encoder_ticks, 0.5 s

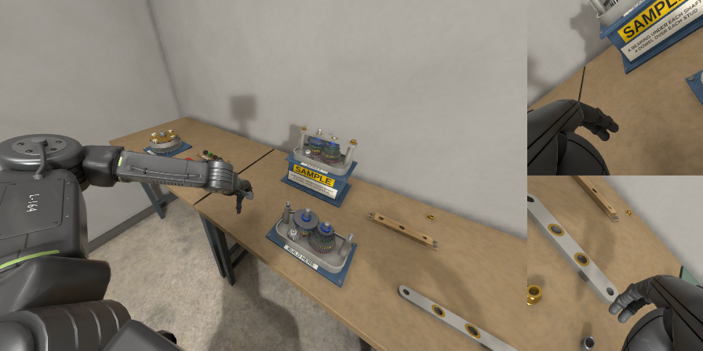R joints 98 122 -120 127 60 -39 21, 313 -467 58, 0 0 -100, 100 -9 0, 55, tips 13 6 105, 20 73 105, 5 73 105, -9 34 56, -18 33 50. L joints 114 65 -127 123 52 -58 78, 496 260 131, 0 0 -100, -100 -9 0, 75, tips 13 4 104, 20 -83 105, 5 -83 105, -8 -34 55, -17 -33 50. Torso joints 774. Base. Camera 131 33 577, 73 31 -62, 39 -92 0
3165,3431,688,3488,2732,1603,2282,55,13,6,105,20,73,105,5,73,105,-9,34,56,-18,33,50,3339,2782,606,3453,2636,1387,2933,75,13,4,104,20,-83,105,5,-83,105,-8,-34,55,-17,-33,50,774,0,0,2048

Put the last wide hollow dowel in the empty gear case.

3165,3431,688,3489,2730,1602,2285,35,13,15,105,20,63,105,5,64,105,-9,34,56,-18,33,49,3339,2782,606,3453,2636,1387,2933,74,12,4,105,20,-83,105,5,-83,105,-8,-34,55,-17,-33,50,774,0,0,2048
